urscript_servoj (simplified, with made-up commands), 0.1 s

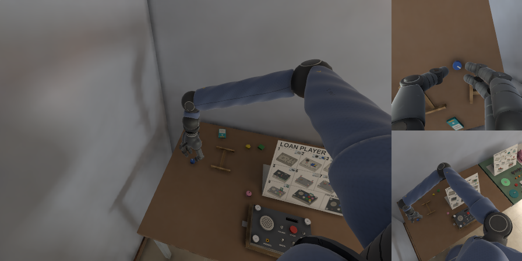R joints 77 31 -107 95 -68 -13 120, 718 -139 69, -1 0 -100, 84 55 -1, 35, tips 0 -29 176, 15 28 178, -15 28 178. Torso joints 908. Base. Camera 136 -24 922, 66 -15 -74, -23 -97 0
servoj([1.3486, 0.5452, -1.8591, 1.6638, -1.1883, -0.2267, 2.0925])
rq_move(197)
set_thumb([0.000, -0.029, 0.176])
set_index([0.015, 0.028, 0.178])
set_middle([-0.015, 0.028, 0.178])
set_torso([0.908])
set_base([0.000, 0.000, 0.0000])

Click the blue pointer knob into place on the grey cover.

servoj([1.3389, 0.5451, -1.8609, 1.6589, -1.1784, -0.2404, 2.0951])
set_base([0.000, 0.000, -0.0004])
